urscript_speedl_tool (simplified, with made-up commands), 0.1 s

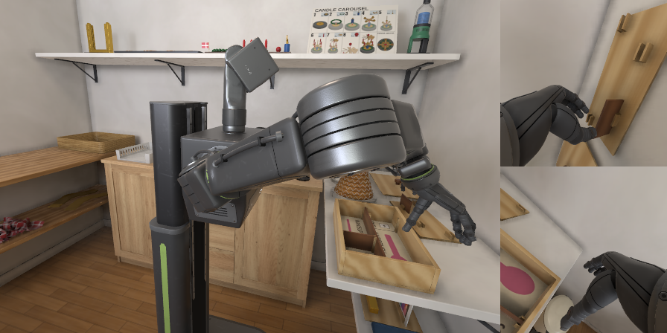R 396 257 467, 0 100 0, 97 0 -26, 81, tips 13 -10 103, 18 89 104, 3 90 105, -11 90 102, -24 88 86. L 640 330 918, 9 88 47, -92 -10 37, 26, tips 13 -20 105, 18 -59 105, 3 -59 106, -11 -59 102, -23 -60 91. Base. Camera 422, 1 27 96, 100 -4 0

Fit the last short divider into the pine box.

right: speedl(in_tool([0.000, 0.000, 0.000, 0.00, 0.00, 0.00]), a=5)
right: rq_move(0)
right: set_thumb([0.000, 0.000, 0.000])
right: set_index([0.000, 0.000, 0.000])
right: set_middle([0.000, 0.000, 0.000])
right: set_ring([0.000, 0.000, 0.000])
right: set_little([0.000, 0.000, 0.000])
left: speedl(in_tool([0.038, -0.010, 0.067, 0.00, 0.00, 0.00]), a=5)
left: rq_move(172)
left: set_thumb([0.000, 0.000, 0.000])
left: set_index([0.000, 0.000, 0.000])
left: set_middle([0.000, 0.000, 0.000])
left: set_ring([0.000, 0.000, 0.000])
left: set_little([0.000, 0.000, 0.000])
set_base([0.000, 0.000, 0.00])
